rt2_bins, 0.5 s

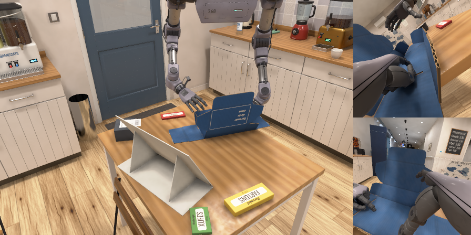R 137 -114 135, 11 60 -79, 90 28 34, 96, tips 15 -37 107, 29 132 104, 5 133 105, -19 133 102, -45 124 84. L 95 106 -12, 17 -28 -95, -51 80 -33, 0, tips 33 -78 95, 27 -111 121, 5 -40 64, -11 -38 59, -27 -36 55. Base. Camera 1379 -161 810, -86 -6 -51, -5 100 -4

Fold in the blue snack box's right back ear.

0 138 134 90 128 129 128 0 128 128 128 128 128 128 128 128 128 128 128 128 128 128 128 128 128 128 128 128 128 255 128 128 128 127 128 127 128 128 128 128 128 128 128 128 128 128 128 128
